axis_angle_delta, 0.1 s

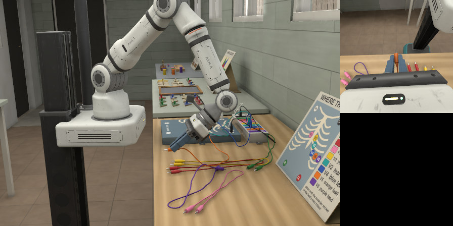R 328 -283 916, -76 -10 -64, -16 99 4, 11. Base. Camera 410 -1461 1312, -8 97 -23, 100 7 -3

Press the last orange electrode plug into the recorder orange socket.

position: 2.7 3.9 4.0; rotation: 0.78 -0.46 0.43 10.2; gripper: 0.0
base: 0.0 0.0 0.0
